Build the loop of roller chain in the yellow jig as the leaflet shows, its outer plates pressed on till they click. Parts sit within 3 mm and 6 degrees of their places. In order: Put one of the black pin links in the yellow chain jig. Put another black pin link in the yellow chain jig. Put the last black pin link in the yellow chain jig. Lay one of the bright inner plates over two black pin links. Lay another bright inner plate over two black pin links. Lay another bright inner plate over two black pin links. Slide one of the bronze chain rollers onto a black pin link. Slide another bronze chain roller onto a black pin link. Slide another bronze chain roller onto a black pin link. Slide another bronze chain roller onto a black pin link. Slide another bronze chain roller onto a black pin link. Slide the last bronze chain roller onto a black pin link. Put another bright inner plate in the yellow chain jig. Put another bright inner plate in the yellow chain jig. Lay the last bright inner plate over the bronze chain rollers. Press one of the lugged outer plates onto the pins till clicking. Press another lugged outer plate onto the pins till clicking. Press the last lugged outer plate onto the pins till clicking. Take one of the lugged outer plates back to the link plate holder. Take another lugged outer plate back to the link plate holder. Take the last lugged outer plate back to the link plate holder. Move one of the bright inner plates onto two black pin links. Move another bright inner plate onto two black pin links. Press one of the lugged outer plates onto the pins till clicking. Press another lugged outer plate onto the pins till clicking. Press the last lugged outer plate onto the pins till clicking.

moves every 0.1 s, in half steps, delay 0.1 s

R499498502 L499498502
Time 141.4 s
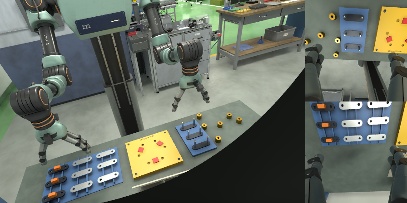C535 R405619353500600500596500528127t500425646i512574647m488574647e384579428 L523619405500600500404500472126t500575645i512426647m488426647e502587477

B500503504
B500511515
B500522529
B499532542
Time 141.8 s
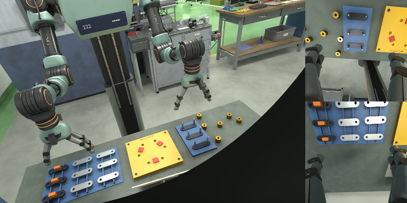C535 R411619353501600500595499531127t500425646i512574647m488574647e387579428 L527619408501600501405501469126t500575645i512426647m488426647e504587479

B498541554
B498547562
B498551568
L495496504 B497554572
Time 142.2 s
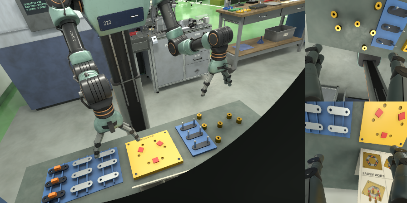C535 R450619358500600500590500544127t500425646i512574647m488574647e416579429 L557619430500600500410500456126t500575645i512426647m488426647e524587498

B497554572
B497550568
B497546563
B498539554
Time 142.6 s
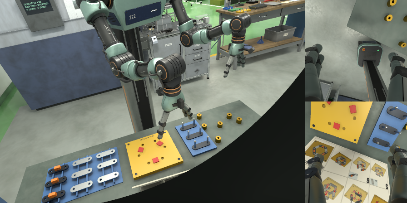C535 R508619378500600500577500564127t500425646i512574647m488574647e454579437 L595619473500600500423500436126t500575645i512426647m488426647e545587528

B499531542
B500521529
B500510514
hold
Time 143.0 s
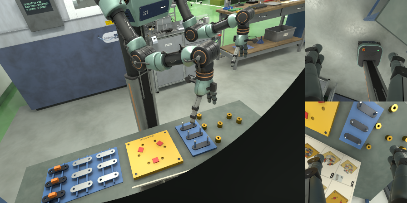C535 R533619392499600500569501572127t500425646i512574647m488574647e476579446 L609619496499600500431499428126t500575645i512426647m488426647e554587548

hold
hold
hold
hold
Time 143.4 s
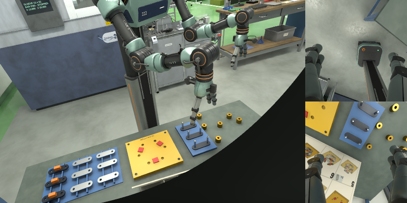C535 R533619391500600500569500572127t500425646i512574647m488574647e477579446 L608619496500600500431500428126t500575645i512426647m488426647e554587548

hold
hold
hold
hold
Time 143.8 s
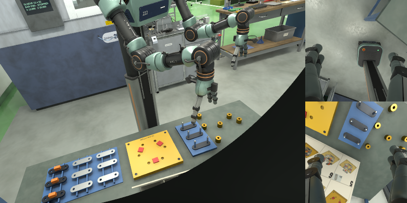C535 R534619392500600500569500573127t500425646i512574647m488574647e477579446 L609619497500600500431500428126t500575645i512426647m488426647e554587548

R495514497500510500500t500506500i500494500m500494500
R496532495500520500500t500512500i500488500m500488500
R496554492500534500500i500489500m500489500
R492572487498546499500t500510499i500490499m500490499
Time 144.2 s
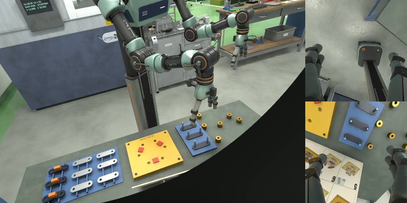C535 R533623391500600500574500567120t500431646i512568647m488568647e477579446 L609619496500600500431500428126t500575645i512426647m488426647e554587548

R489582483498552499500t500507500i500489500m500489500
R489582483500552500500t500506500i500490500m500490500
R492568487498544499500t500506500i500495500m500495500
R494556491498536499500t500506500i500497500m500497500
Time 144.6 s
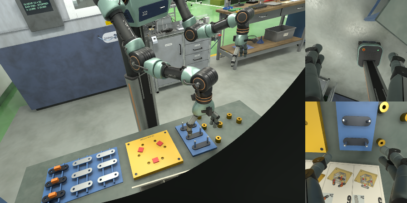C535 R531642387499600501595500531094t500442646i512553647m488553647e476579444 L609619496500600500431500428126t500575645i512426647m488426647e554587548

R498538496498524499500t500502501i500495500m500495500
R498522499498516499500t500498500i500499500m500499500
R497510501t500499500i500499500m500499500
Rt500512500i500492500m500492500
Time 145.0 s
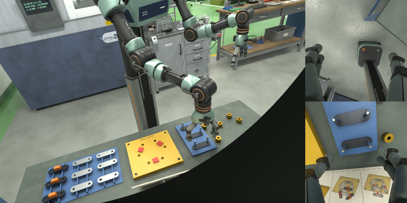C535 R531650386500600500599500515088t500445646i512550647m488550647e476578443 L609619496500600500431500428126t500575645i512426647m488426647e554587548

Rt500504500i500501500m500501500
hold
Rt500496499
hold
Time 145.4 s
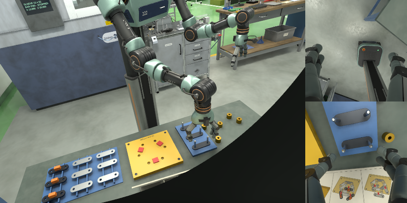C535 R531650386500600500599500515084t500449646i512550647m488550647e476578443 L609619496500600500431500428126t500575645i512426647m488426647e554587548

R498496503
hold
hold
R498498503
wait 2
R501508503501502498500
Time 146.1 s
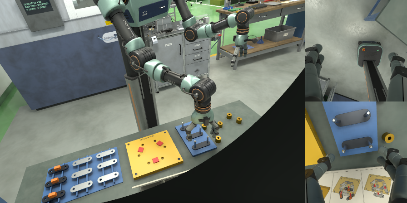C535 R531650386500600500599500515087t500448645i512551647m488551647e476578443 L609619496500600500431500428126t500575645i512426647m488426647e554587548

R499520504
R501526503
R501528503
R499524502
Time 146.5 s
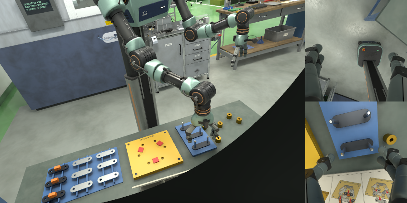C535 R531653387500600500599500514087t500448645i512551647m488551647e477577443 L609619496500600500431500428126t500575645i512426647m488426647e554587548

R499516502
R499508502
hold
hold
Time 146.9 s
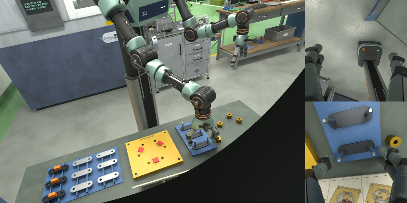C535 R531659387500600500599500514087t500448645i512551647m488551647e478576442 L609619496500600500431500428126t500575645i512426647m488426647e554587548

R498496503t500507500i500496500m500496500
Rt500514500i500489500m500489500
Ri500489500m500489500
Ri500490500m500490500
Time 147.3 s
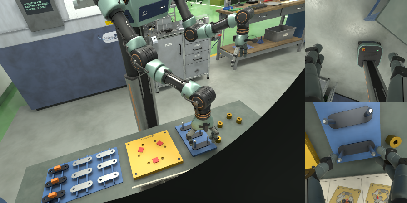C535 R531658387501600500599499514077t500453645i512547647m488547647e478576442 L609619496500600500431500428126t500575645i512426647m488426647e554587548

Rt500492500i500500499m500495500
Rt500494500i500499500m500499500
Rt500499500i500496500m500498500
Rt500510499i500490499m500492499
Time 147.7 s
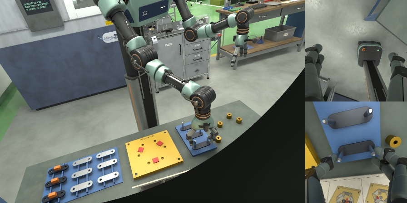C535 R531658387501600500599499514071t500453646i512543647m488539647e478576442 L609619496500600500431500428126t500575645i512426647m488426647e554587548

Rt500511499i500489499m500491499
Rt500510499i500489499m500492499
R497496501t500510499i500488499m500494499
R497484501t500511499i500487499m500495499
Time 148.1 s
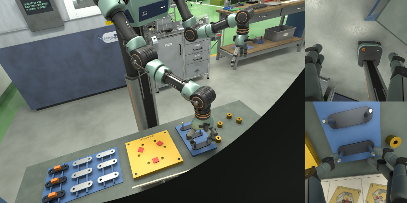C535 R531659387501600500599499514061t500458645i512540647m488530646e478576442 L609619496500600500431500428126t500575645i512426647m488426647e554587548

R494472501
R476466501500494500500t500509499i500487499m500499500
R453464498500484500500t500507500i500488499
R431474495500462500500t500506500i500489499m500502501
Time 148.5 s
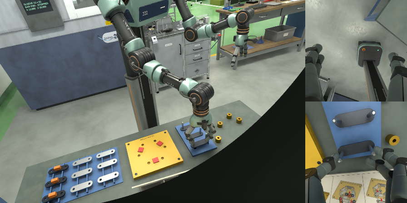C535 R528653386501600500598499518059t500459645i512541647m488527645e475578443 L609619496500600500431500428126t500575645i512426647m488426647e554587548

R422488494500442500500t500505500
R417496491499432502500i500490499
R417498491500430500500i500489499m500501500
R416500492502428501500t500507499
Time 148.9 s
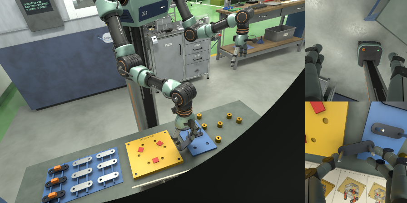C535 R511651384501600500582500558060t500458646i512541647m488528646e461584445 L609619496500600500431500428126t500575645i512426647m488426647e554587548

R418500494502430501500
R427500495500440500500i500488499
R434502495500452500500m500499500
R452506497500472500500
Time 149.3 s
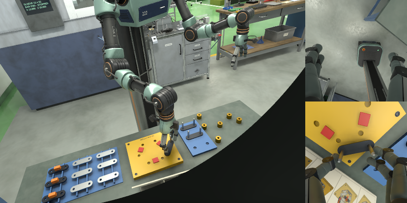C535 R494652383500600500545500589060t500458645i512541647m488529646e445585444 L609619496500600500431500428126t500575645i512426647m488426647e555587548

R471506497i500489499
R487504501
hold
hold
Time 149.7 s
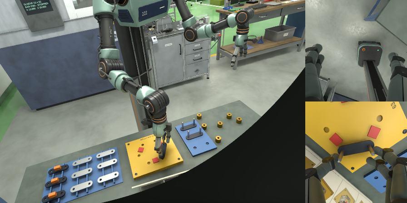C535 R489653382500600501537499593060t500458645i512540647m488528646e438584443 L609619496500600500431500428126t500575645i512426647m488426647e555587548

Rt500506500i500490499m500501500
hold
R501502503499502502500
R502508504499506502500t500507500i500489499
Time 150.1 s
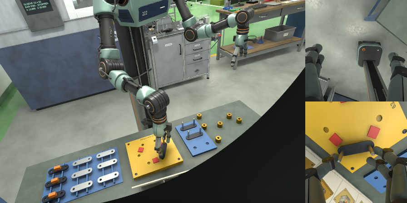C535 R489653382500600500538500593060t500457646i512540647m488529646e438584443 L609619496500600500431500428126t500575645i512426647m488426647e555587548

R501510503t500509499i500488499m500499500
R501510503
R501510503
R499508502t500508499
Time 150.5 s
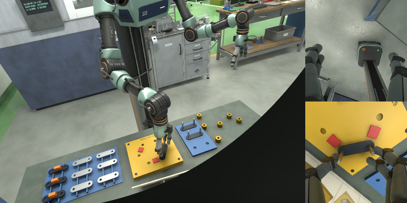C535 R489656382499600500540500592060t500458646i512541647m488528646e440585444 L609619496500600500431500428126t500575645i512426647m488426647e555587548

R499502502t500507500i500489499
Rt500506500m500501500
Ri500490499
hold
Rt500505499i500492499
Rt500502500i500497500
R499494502t500499500i500501500
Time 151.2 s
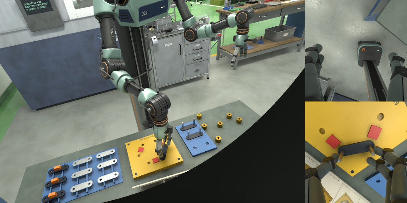C535 R489657382500600500540500592060t500458646i512541647m488529646e440585444 L609619496500600500431500428126t500575645i512426647m488426647e555587548

R499480502t500498500i500502500m500502500
R502464504t500497500i500503500m500504500
R517450511498504499500t500496500i500504500m500505500
R534450520500510500500t500489500i500511500m500520501
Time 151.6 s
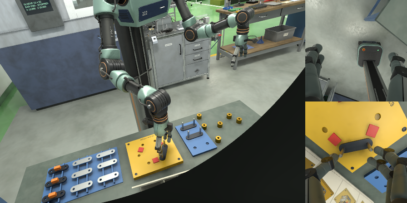C535 R490652383500600500540500591065t500455646i512543647m488531646e439585444 L609619496500600500431500428126t500575645i512426647m488426647e555587548

R554468531500534500500t500493500i500508500
R570486539500560500500i500505500m500515500
R573498541500568500500
R576502541500570500500
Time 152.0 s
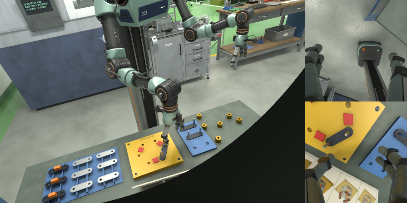C535 R503646389500600500567500574086t500447646i512551647m488549647e446586447 L609619496500600500431500428126t500575645i512426647m488426647e555587548

R575502543500572500500m500502500
R573502541500570500500m500501500
R564504538500558500500
R554506531500546500500
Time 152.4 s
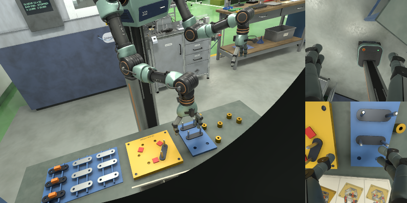C535 R519647398500600500595500530087t500448646i512551647m488551647e461587454 L609619496500600500431500428126t500575645i512426647m488426647e554587548

R538510523500526500500
R522510514
R509506508
R501500503499500497500
